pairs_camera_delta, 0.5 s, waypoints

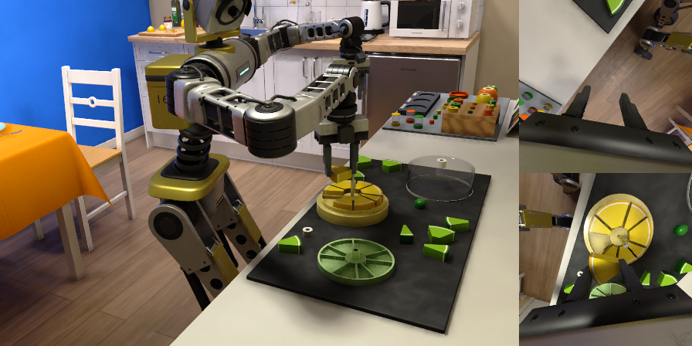R 186 -8 1166, 5 92 38, 99 -11 13, 48. L 285 -245 1612, 4 92 39, -100 2 5, 53. Base. Camera 1411, -5 -92 -39

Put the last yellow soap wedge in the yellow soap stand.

R: position x=-9 y=+37 z=+44 rotation rx=+0.1 ry=-3.7 rz=-1.2 grip=-10 | L: position x=-1 y=+0 z=+0 rotation rx=-0.2 ry=-0.3 rz=-0.2 | base forward=+0 left=+0 turn_left=+0.0
